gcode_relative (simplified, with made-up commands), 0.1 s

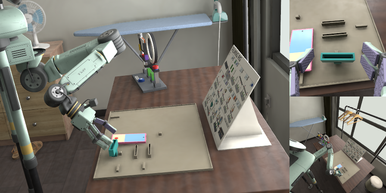R 367 -430 862, 58 -41 -71, -58 -82 0, 92. Base. Camera -23 -1596 1497, 39 84 -38, 88 -46 -11

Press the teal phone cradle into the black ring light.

G91 G1 X0.7 Y-0.5 Z-11.8
